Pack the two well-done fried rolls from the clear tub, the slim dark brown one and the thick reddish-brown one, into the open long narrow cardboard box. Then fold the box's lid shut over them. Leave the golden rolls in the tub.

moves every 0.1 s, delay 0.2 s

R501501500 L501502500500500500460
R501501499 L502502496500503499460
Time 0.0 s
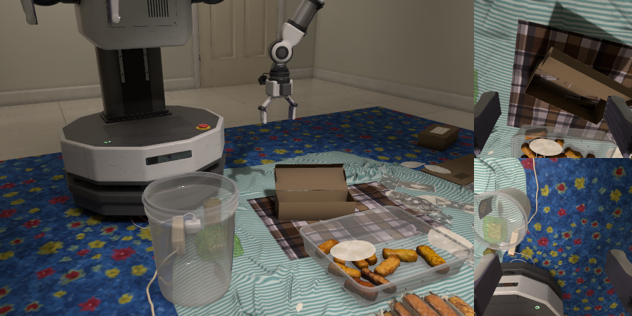C520 R440502397500600500410500456096e410425464 L535579550500600500590500544096e571458555

R501501499 L505503490499508498460
L510503480499517496460
L514504470498526494479
L517504462498532492500
L519505458497535491500
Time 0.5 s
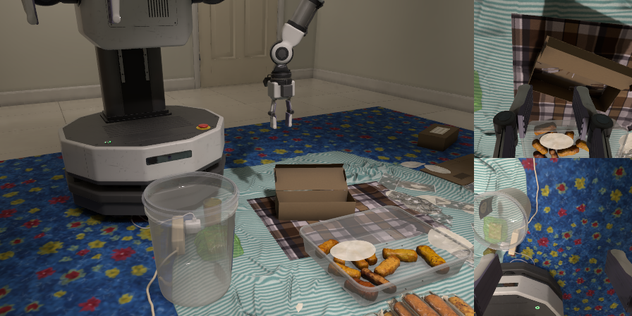C520 R441502397500600500410500456096e410425464 L537580544505600498596496528034e568456549

L520505457497536490500
R501501500 L521505456497537490500
L522505454498537489500
L522505454498536488500
L521505454498536488500
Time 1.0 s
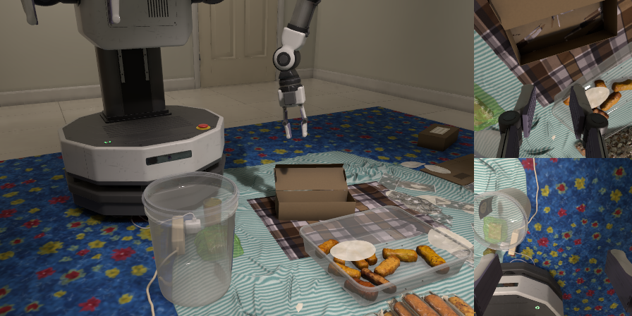C520 R441502397500600500410500456096e410424464 L547581522517598487592479466034e556454530

L522505453499536487500
L522505453499535487500
L521505452500535486500
L521505452500535485500
L522505452500535484500
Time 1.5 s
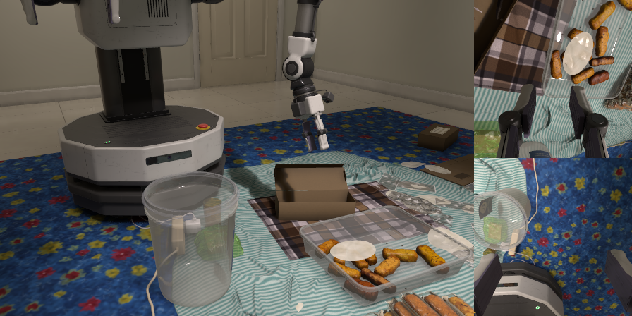C520 R441502397500600500410500456096e410424464 L557583497525593472546463420034e548457521

L523505452500534483500
L523505452500533482500
L523505451501533480500
L523505451501532479500
L523505451501531478500
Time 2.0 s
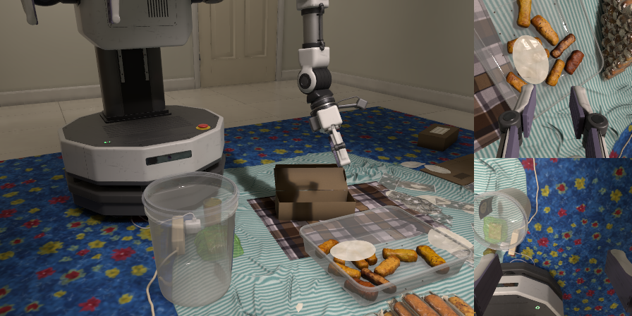C520 R441502397500600500410500456096e410424464 L568585472530584456479460411034e543465515

L523505451501530477500
L522505453501528477500
L522504455500527476500
L519504463499522480500
L514504474499515485500
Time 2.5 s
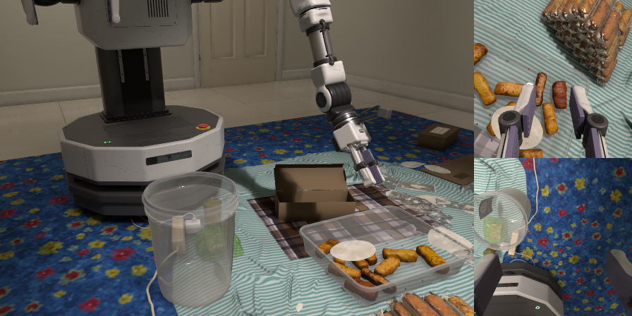C520 R441502397500600500410500456096e410424464 L578587446534573441424483437034e540480511

L509503485499508491500
hold
hold
L503503500500500500500
R501503499 L503504500
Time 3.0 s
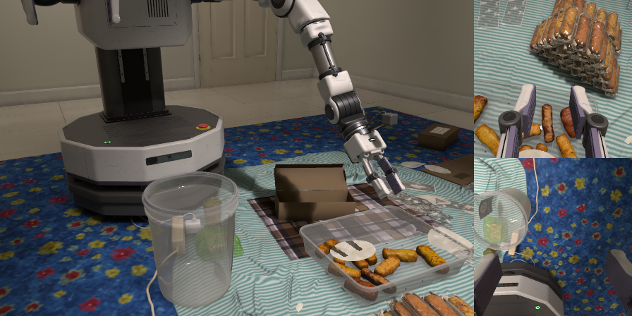C520 R441502397500600500410500456096e410424464 L582587437535566433412499453034e538490511

R501508499e493504498 L503509499e499497498
R501514500e493511498 L502516499e499504498
R501520500e492517498 L501522499e499510497
R501524499e493520497 L502525499e499514498
R501528499e493521496 L502529499e498518498
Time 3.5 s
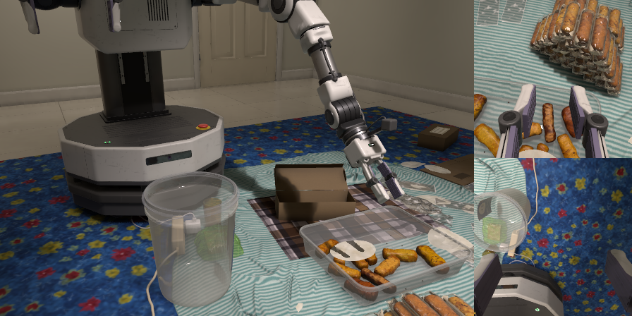C520 R441506397500600500410500456096e410427464 L582591437535566433412499453034e538494511

R501527500e493520497 L502528499e499516498
R500523500e493519498 L501524499e499512498
R500521500e493519498 L501523499e500511498
R501523499e493520498 L502524499e499512498
R501523499e494520498 L502524499e500512498
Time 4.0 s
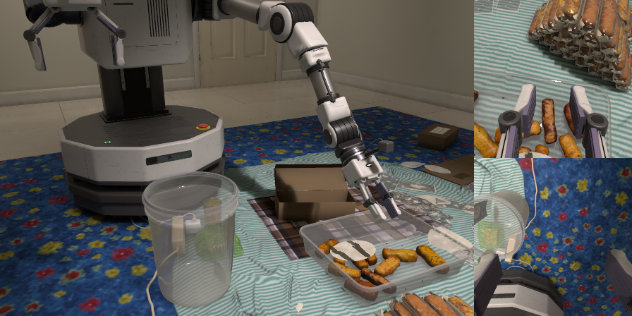C520 R441518397500600500410500456096e410438464 L582603437535566433412499453034e538506511

R501523500e493520498 L502524499e500512498
R501524500e493521498 L501525499e500513498
R501524500e494521498 L501525499e500513498
R501525500e494521498 L502526499e500515498
R500524500e494521498 L502526499e500514498
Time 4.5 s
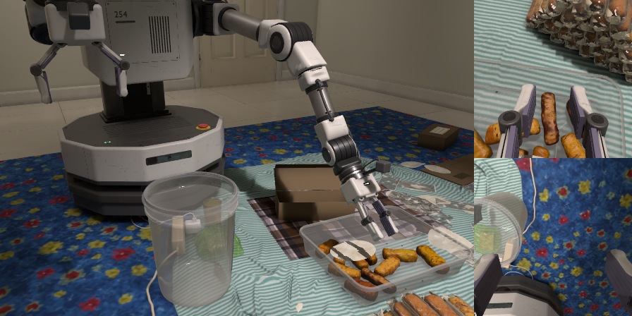C520 R441530397500600500410500456096e410450464 L582615437535566433412499453034e538518511

R500524499e494521498 L501526499e500514498
R501521499e494520498 L501523500e500511498
R501517500e494518499 L501517499e501505498
R501510500e494511499 L502510499
hold
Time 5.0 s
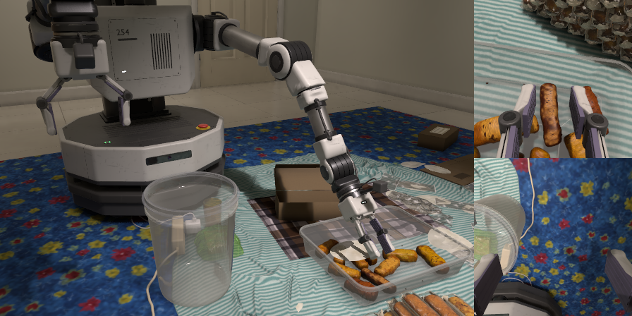C520 R441541397500600500410500456096e409462463 L582627437535566433412499453034e538529511

hold
hold
hold
hold
L502508498501501499500
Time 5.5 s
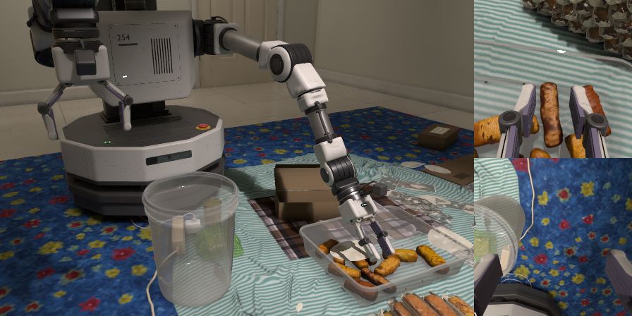C520 R441543397500600500410500456096e409465464 L582628437535566433412499453034e538531511

L502514496501501498500
L503521494502501497500
L504524493502501497500
L505526494502502497500
L506525494501503496500
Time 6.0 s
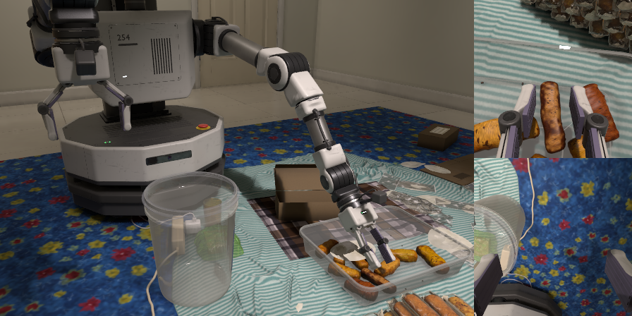C520 R441543397500600500410500456096e409465464 L583633435536566434411503454034e537537511

L506523495
L505520496
L505515496500500500500
L505511496
L505507497
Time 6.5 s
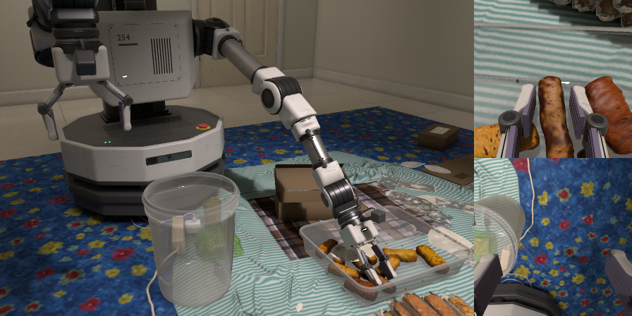C520 R441543397500600500410500456096e409465464 L584643434537566434410507457034e533554515

hold
hold
L504505496500500500486
hold
hold
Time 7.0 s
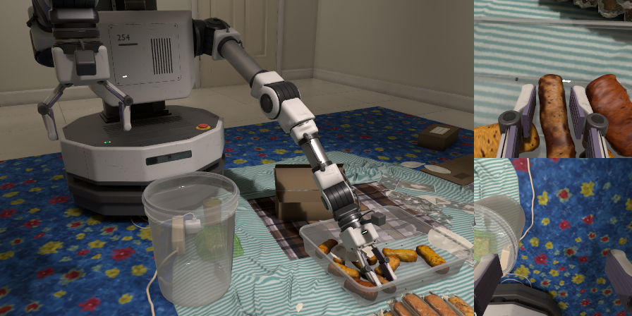C520 R441543397500600500410500456096e409465464 L585644434537566434410507457033e532558517

hold
hold
L503504497
hold
hold
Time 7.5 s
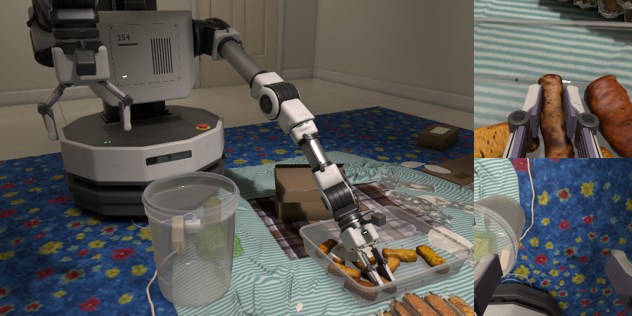C520 R441543397500600500410500456096e409465464 L585644434537566434410507457021e532558517

hold
hold
L503500497
L502495498
L501486501500498502500
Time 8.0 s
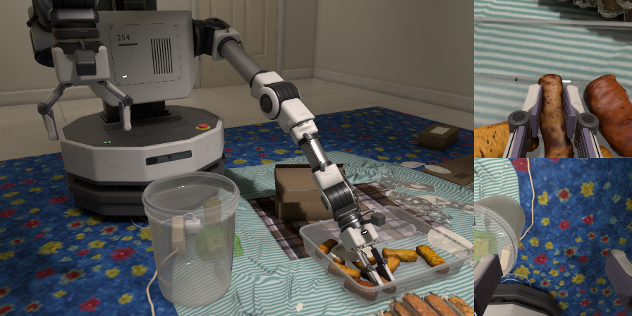C520 R441543397500600500410500456096e409465464 L584644434537566434410507457021e532558517

L499478506499497505500
L498469513499494508500
L498467521500491510500
L498466530500488511500
L499469538500485513500
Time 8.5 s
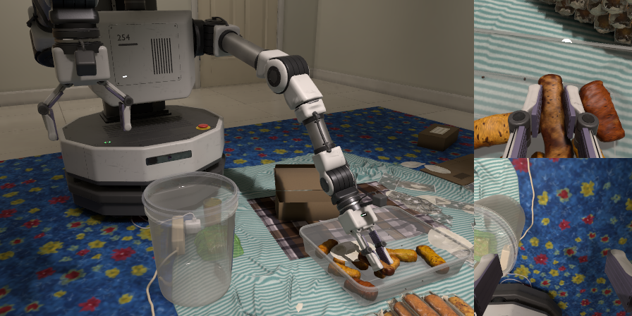C520 R441543397500600500410500456096e409465464 L583632438537567436413500451021e536539512

L498477545500482513500
L498487551500480512500
L498496555500479511500
L499501556500478509500
L498504558501477508500
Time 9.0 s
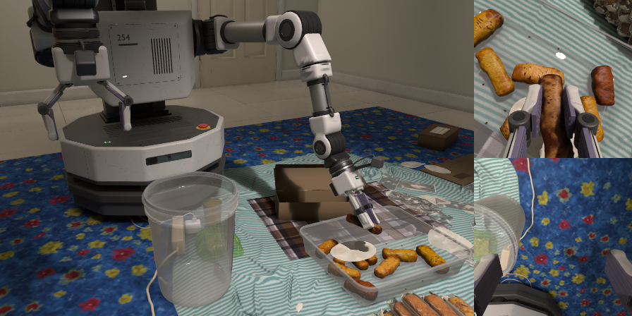C520 R441543397500600500410500456096e409465464 L582619460540574446433484428021e544511514

L497504559501477507500
L497504558501476506500
L498504559502475505500
L498504558503475504500
L497505559503475503500
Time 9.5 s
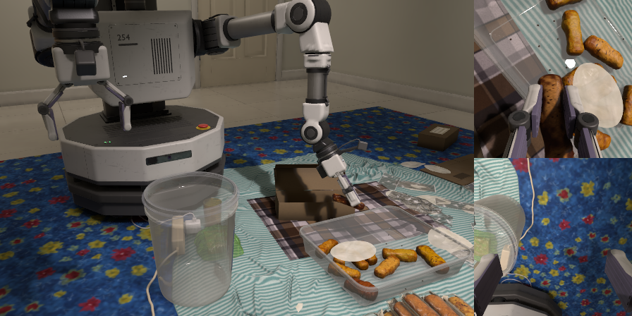C520 R441543397500600500410500456096e409465464 L582619487547580462466477409021e551502523

L497508556504478502500
L497512549505481501500
L498513537505486501500
L499512524504492500500
L500508513502496500500
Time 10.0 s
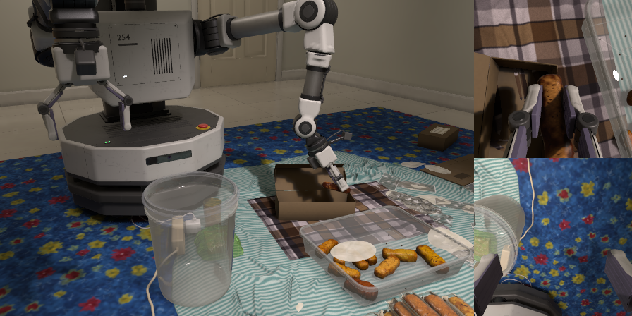C520 R441543397500600500410500456096e409465464 L581621518554583489507482402021e558501531

hold
hold
hold
hold
L500503499
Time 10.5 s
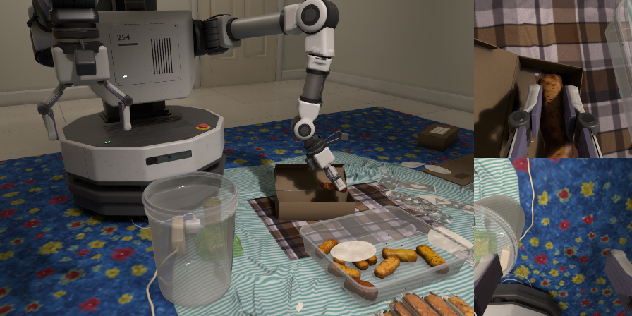C520 R441543397500600500410500456096e409465464 L581623523555584494512485402021e560503532

L500504499
L500505499
hold
hold
hold
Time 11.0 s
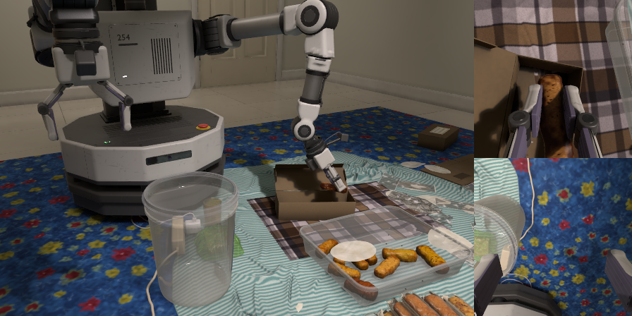C520 R441543397500600500410500456096e409465464 L581624522555584494512485402021e559504532

L500508500501502500500
L500515500503504500500
L499523501504506500500
L499528500505507500500
L499530500504506500500
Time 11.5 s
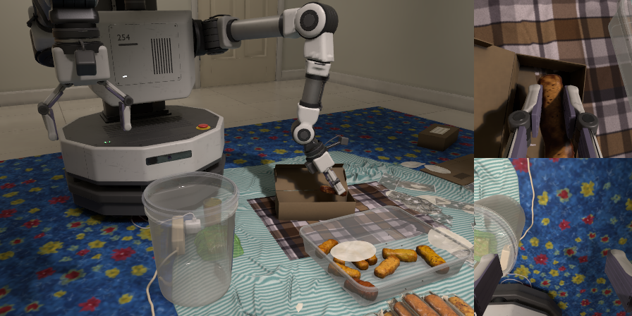C520 R441543397500600500410500456096e409465464 L581628522555584494508487401021e559506530

L500528500502504500500
L500524500
L500519500
L500514500
L500510500500500500509
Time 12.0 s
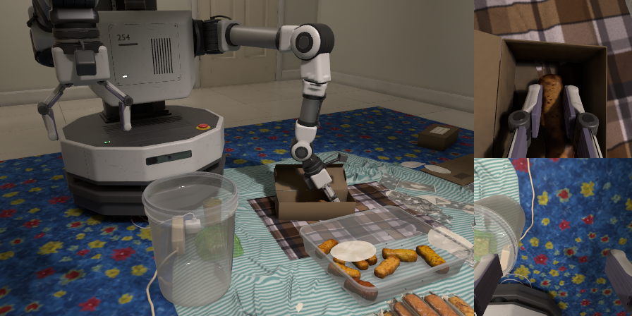C520 R441543397500600500410500456096e409465464 L580641523554584494501492400021e556519526

hold
hold
hold
hold
hold
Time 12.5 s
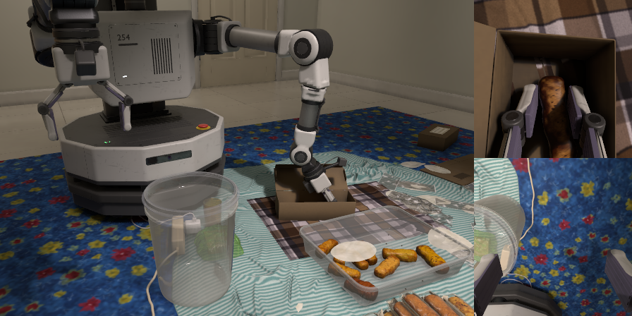C520 R441543397500600500410500456096e409465464 L580643523554584494501492400030e555523525

hold
L500496499
L500488499500499500500
L500475500498497500500
L501464499496495501500
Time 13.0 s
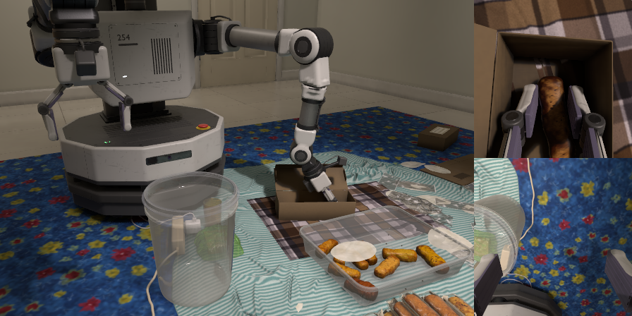C520 R441543397500600500410500456096e409465464 L580642522555584494501492400030e555522525

L501460493494494501500
L500462484492495501500
L499472469491502501500
L499482455491509502518
L499492445491515501500
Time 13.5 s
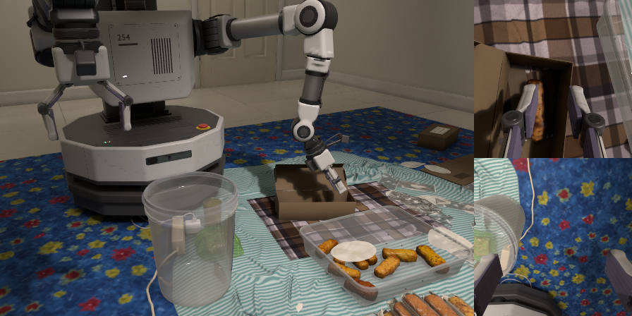C520 R441543397500600500410500456096e409465464 L580624519554584491508484402030e558504530

L499498439491518501500
L498502438492520500500
L498502437493521499500
L498502437494521499500
L498502438495520498500
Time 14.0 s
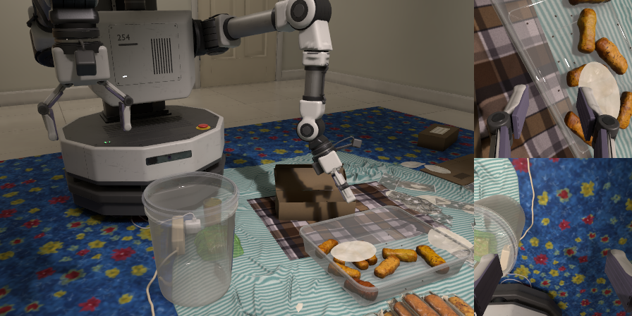C520 R441543397500600500410500456096e409465464 L578618488546581463481468407048e552500524

L498502437496520496500
L497504438497520495500
L497507440497520494500
L498512442497519493500
L498520446498516492500
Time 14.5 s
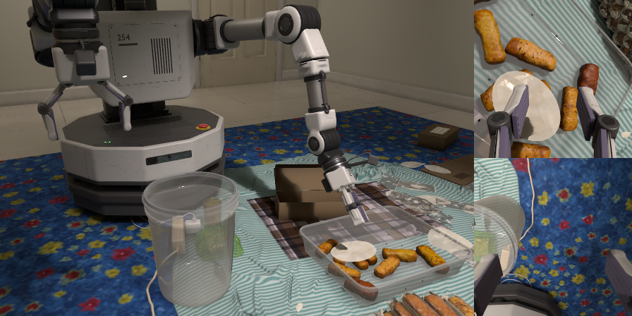C520 R441543397500600500410500456096e409465464 L577619456534576444449465422048e543507514

L499526453498513492500
L499524464497510493500
L500518476497507495500
L501510487
L501506495499501499500
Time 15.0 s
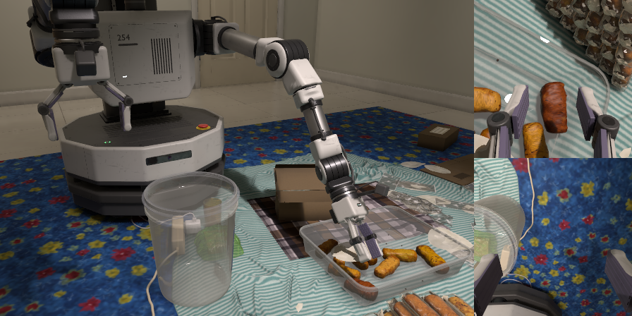C520 R441543397500600500410500456096e409465464 L575627433529569434427471438048e535528509

hold
hold
hold
hold
L502503498
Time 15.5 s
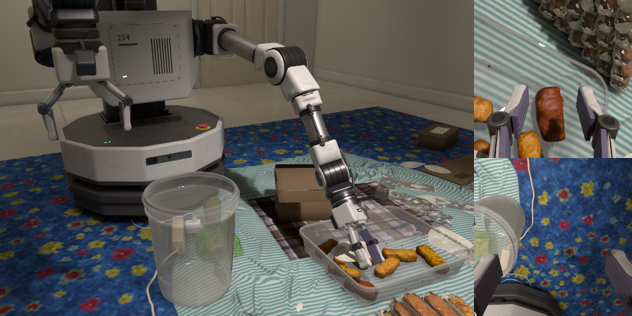C520 R441543397500600500410500456096e409465464 L575629431529568433426472439048e534533509

hold
hold
L502503499
hold
hold
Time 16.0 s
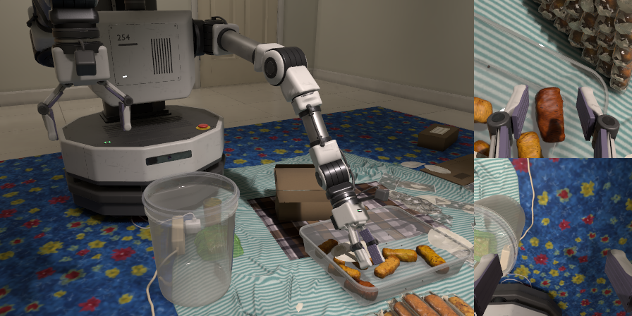C520 R441543397500600500410500456096e409465464 L575629431529568433426472439048e534533509

L501509497501502499500
L500515494501503499500
L499523492501504499500
L500525490500503498500
L500526491
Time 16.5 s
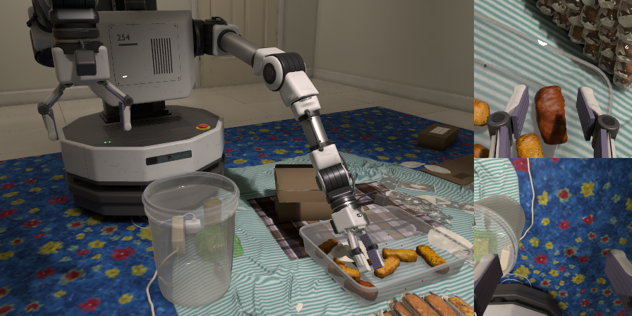C520 R441543397500600500410500456096e409465464 L575632430528568433424473441048e534537509

L500523492
L502518493
L502513494
hold
hold
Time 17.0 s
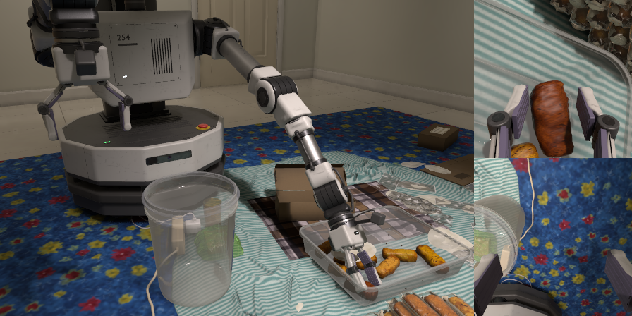C520 R441543397500600500410500456096e409465464 L573642427528568432422474443048e530553512

hold
L503504497500500500484
hold
hold
hold
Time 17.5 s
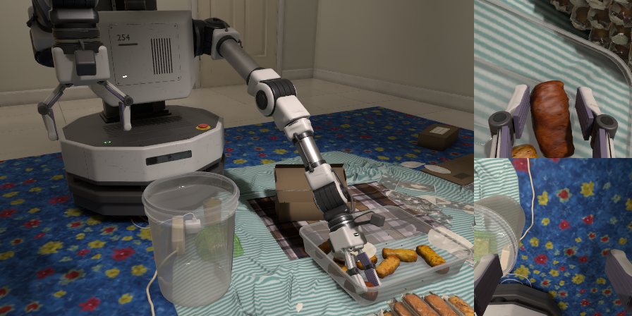C520 R441543397500600500410500456096e409465464 L573643427528568432422474443039e529555513

hold
hold
hold
hold
hold
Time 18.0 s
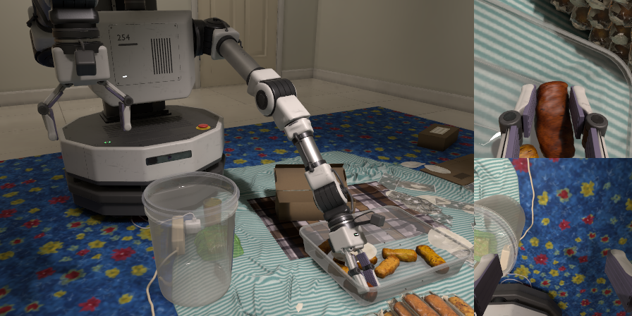C520 R441543397500600500410500456096e409465464 L573643427528568432422474443033e529555513

L503500498
L504494499
L505485503501500501500
L504477509501499502500
L500470518502497505500
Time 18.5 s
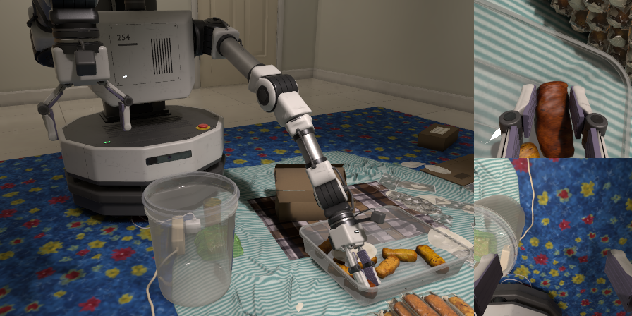C520 R441543397500600500410500456096e409465464 L574640428528568432422475443033e530552512

L496466527503495508500
L492468536504491511500
L490473543503487512500
L489483549503484512500
L488493554503482511497
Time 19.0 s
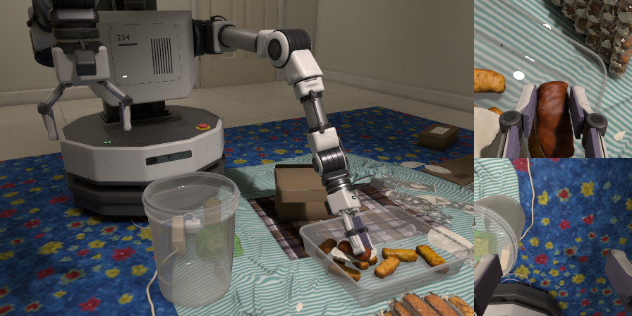C520 R441543397500600500410500456096e409465464 L572623442526573437432468434033e536522509

L487500557504481509496
L487502559505481507500
L487503560506481505500
L486504560507481503500
L486504559509482501500
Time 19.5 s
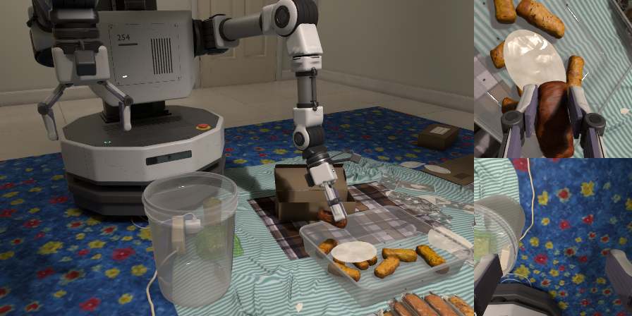C520 R441543397500600500410500456096e409465464 L566619471533581451462464415031e541503513

L487503560511483499500
L487503560513485497500
L486505560515486495500
L487508556515488495500
L488512552515490495500
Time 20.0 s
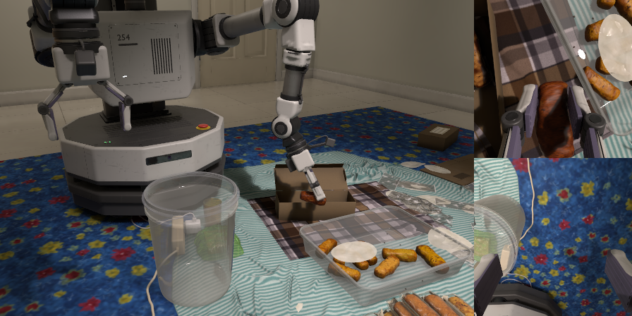C520 R441543397500600500410500456096e409465464 L559620502545586477489480403031e541497515

L491513538511493497500
L494512525508496499500
L497508513
hold
hold
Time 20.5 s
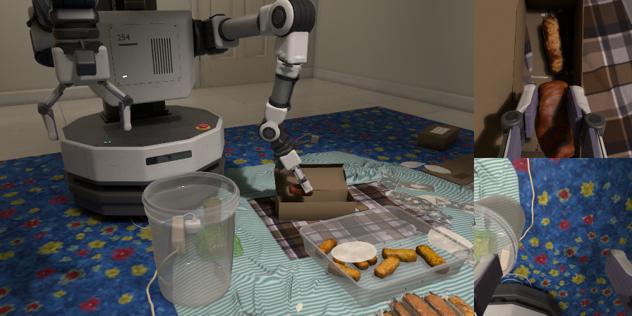C520 R441543397500600500410500456096e409465464 L555624522552585500500499400031e539503512

hold
hold
hold
L499501500
hold
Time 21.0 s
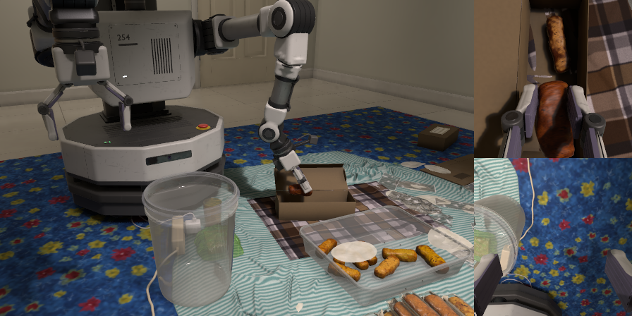C520 R441543397500600500410500456096e409465464 L555624523552585500501500400031e539504512

hold
hold
L500510500
L500519501
L499529501
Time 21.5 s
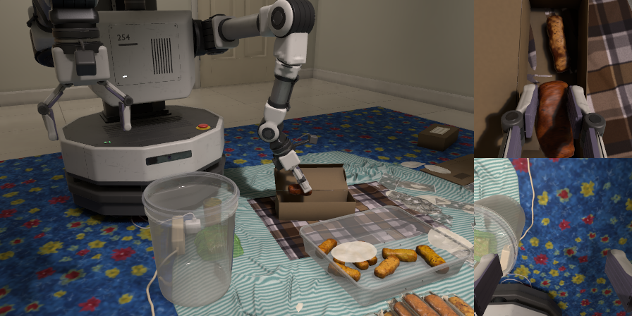C520 R441543397500600500410500456096e409465464 L554624523552585500501500400031e538503511

L499533500
L499533500
L499528500
L500519500
L500511499500500500510
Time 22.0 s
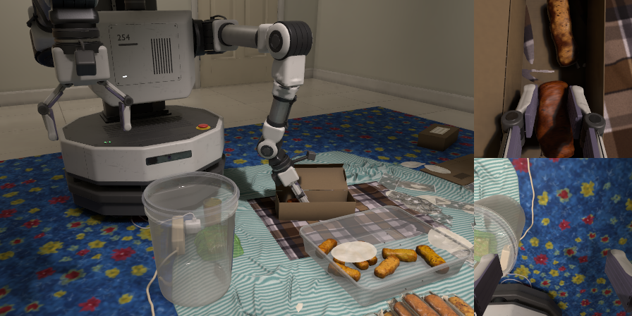C520 R441543397500600500410500456096e409465464 L554637523552585501501500400031e537517509

L500506499
hold
hold
hold
hold
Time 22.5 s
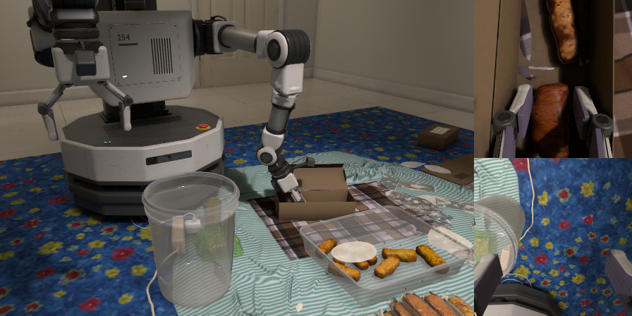C520 R441543397500600500410500456096e409465464 L554642523552585501501500400041e536522509

L500495500
L500486500
L501473500
L501464502
L501458506499498500500
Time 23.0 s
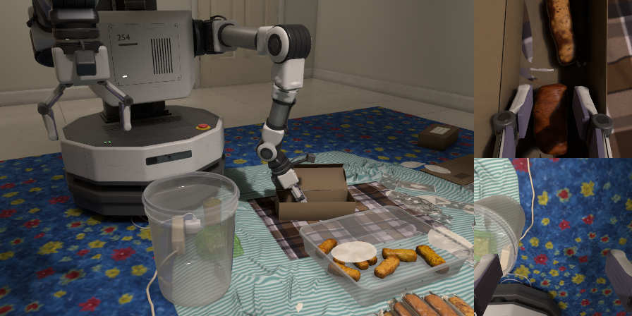C520 R441543397500600500410500456096e409465464 L554638523552585500501500400041e536519509

L502458513498494500467
L504460523496490501500
L506465532495486501500
L508474540495485501500
L509483545495484501500
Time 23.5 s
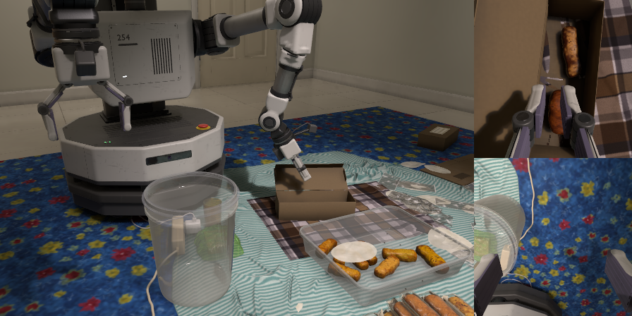C520 R441543397500600500410500456096e409465464 L555615530551586501511495401006e544497517

L508494549494485501500
L507504547494487501500
L506515538493492500500
L505523526493496500500
L503531514492500500500
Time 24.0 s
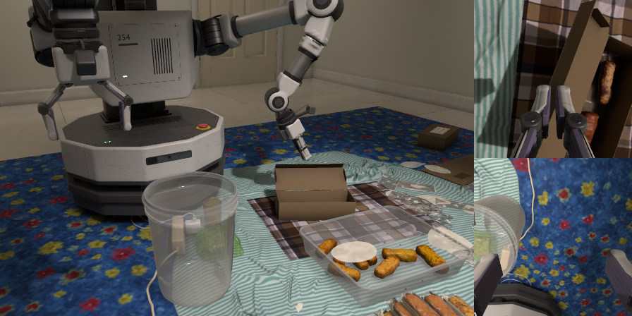C520 R441543397500600500410500456096e409465464 L559610553548588504535485407005e570495554

L501534505491503499500
L500528502493504499500
L500519501495503500500
L500511500
hold
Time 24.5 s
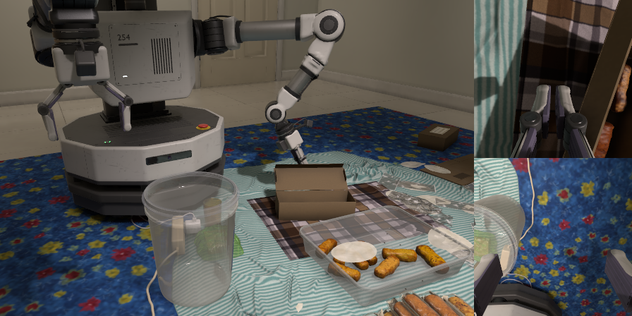C520 R441543397500600500410500456096e409465463 L561623558549587491532472409005e576511565

hold
hold
L500498497
L500494494
L500490490
